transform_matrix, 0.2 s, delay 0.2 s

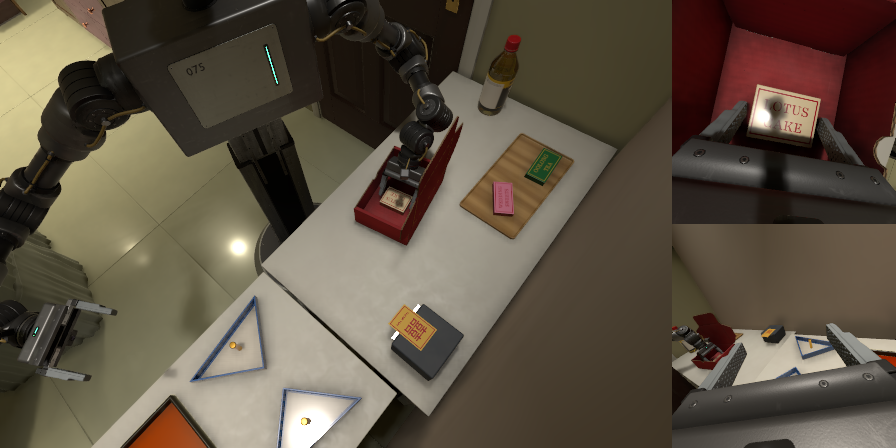R 450 -458 326, 59 81 -7, 80 -59 -5, 110. L 282 310 -10, 26 -40 -88, -84 -54 1, 96. Base. Camera 783 -30 1005, -45 11 -89, 43 90 -10
right matrix: 0.083 0.804 0.589 0.450 0.025 -0.593 0.805 -0.458 0.996 -0.052 -0.069 0.326; gripper: 0.110
left matrix: 0.481 -0.839 0.255 0.282 -0.736 -0.544 -0.403 0.310 0.477 0.006 -0.879 -0.010; gripper: 0.096
base: 0.000 0.000 0.000

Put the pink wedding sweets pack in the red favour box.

right matrix: 0.083 0.804 0.589 0.450 0.025 -0.593 0.805 -0.458 0.996 -0.053 -0.069 0.326
left matrix: 0.514 -0.813 0.273 0.256 -0.713 -0.582 -0.391 0.352 0.477 0.007 -0.879 0.039
